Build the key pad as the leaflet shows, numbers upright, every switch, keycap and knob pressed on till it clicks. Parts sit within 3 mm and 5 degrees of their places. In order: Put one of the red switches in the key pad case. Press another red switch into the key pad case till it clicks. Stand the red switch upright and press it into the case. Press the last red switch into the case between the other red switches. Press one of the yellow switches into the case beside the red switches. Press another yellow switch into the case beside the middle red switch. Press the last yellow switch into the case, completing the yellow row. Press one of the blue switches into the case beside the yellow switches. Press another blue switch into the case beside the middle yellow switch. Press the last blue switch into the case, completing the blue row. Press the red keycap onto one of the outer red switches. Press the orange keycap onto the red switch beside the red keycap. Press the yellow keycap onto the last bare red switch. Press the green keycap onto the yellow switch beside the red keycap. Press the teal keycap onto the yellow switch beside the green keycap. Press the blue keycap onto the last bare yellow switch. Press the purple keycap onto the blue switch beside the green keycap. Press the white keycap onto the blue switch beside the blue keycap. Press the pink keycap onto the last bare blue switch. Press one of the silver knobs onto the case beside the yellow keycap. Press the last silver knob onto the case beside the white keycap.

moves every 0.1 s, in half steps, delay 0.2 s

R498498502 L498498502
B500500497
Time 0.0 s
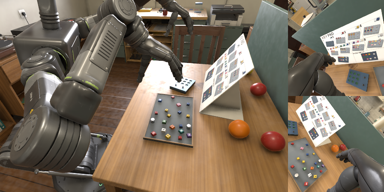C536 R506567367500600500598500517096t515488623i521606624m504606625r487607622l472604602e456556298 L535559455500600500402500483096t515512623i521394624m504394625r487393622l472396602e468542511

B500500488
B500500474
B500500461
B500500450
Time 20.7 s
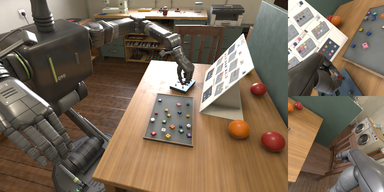C536 R445566308500600500587500451096t515488623i521606624m504606625r487607622l472604602e363556286 L550624453500600499425500566002t515466624i516443626m507456572r491459564l479461557e481564529

L520520523502492498500
L505518508
hold
hold
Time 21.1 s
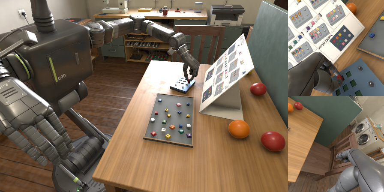C536 R445566308500600500587500451096t515488623i521606624m504606625r487607622l472604602e363556286 L557626461500600499419501559002t515466624i516443626m507456572r491459564l479461557e481564528

L500510504500500502500
L500510504
hold
hold
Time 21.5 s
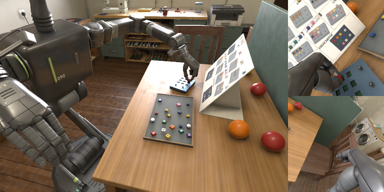C536 R445567307500600500587500451096t515488623i521606624m504606625r487607622l472604602e363556286 L557626461500600499419501559002t516466624i516443626m507456572r491459564l479461557e481564528

L498502502
L498494502
L498488502
L498482500
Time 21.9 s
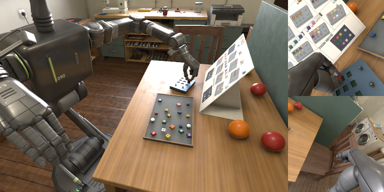C536 R445567308500600500587500451096t515488623i521606624m504606625r487607622l472604602e363556286 L557626461500600499419500559002t515466624i516443626m507456572r491459564l479461557e481564529

L493482492
L487486483
L480500473502500500500
L478512469
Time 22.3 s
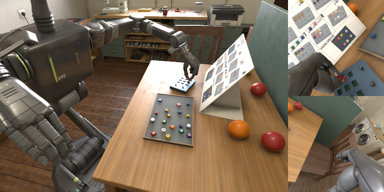C536 R446566308500600500587500451096t515488623i521606624m504606625r487607622l472604602e363556286 L556623461500600500419500559002t515466624i516443626m507456572r491459564l479461557e481564529

L482520477
L489522489
L496514498
hold
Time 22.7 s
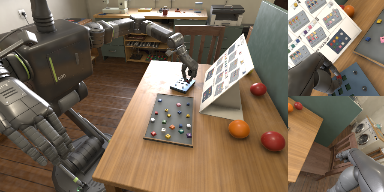C536 R446566308500600500587500451096t515488623i521606624m504606625r487607622l472604602e363556286 L553626456500600500419500559002t515466624i516443626m507456572r491459564l479461557e482565528

hold
hold
L502500502485492509500
L504502502473486516500
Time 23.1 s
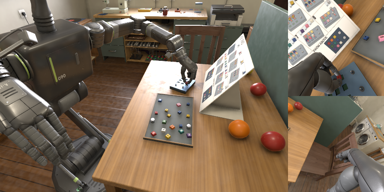C536 R446566308500600500587500451096t515488623i521606624m504606625r487607622l472604602e363556286 L553627456500600500419500559002t515466624i516443626m507456572r491459564l479461557e482565528

L504504504475488514500
L500508502
L498508500
L498508500
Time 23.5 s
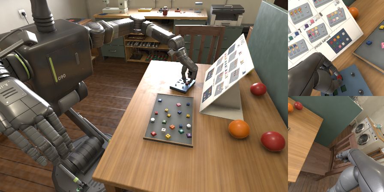C536 R446566308500600500587500451096t515488623i521606624m504606625r487607622l472604602e363556286 L553628456492599486415501553002t515466624i516443626m507456572r491459564l479461557e481565529

L500504498
hold
hold
hold
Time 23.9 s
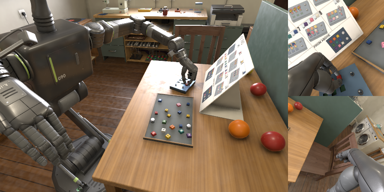C536 R445566308500600500587500451096t515488623i521606624m504606625r487607622l472604602e363556286 L553630456492599487415501553002t515467624i516443626m507456572r491459564l479461557e481565528

Lt500499500i500501500
Lt499500500i500501500
Lt500501500i500499500
Lt500502500i500498500
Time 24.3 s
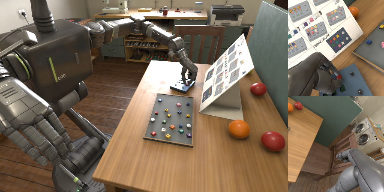C536 R445566308500600500587500451096t515488623i521606624m504606625r487607622l472604602e363556286 L553630456492599487416501553003t514467624i516443626m507456572r491459564l479461557e481565528

Lt501503500i500497500
Lt500504500i499497500
Lt500504500i499497500
Lt500504500
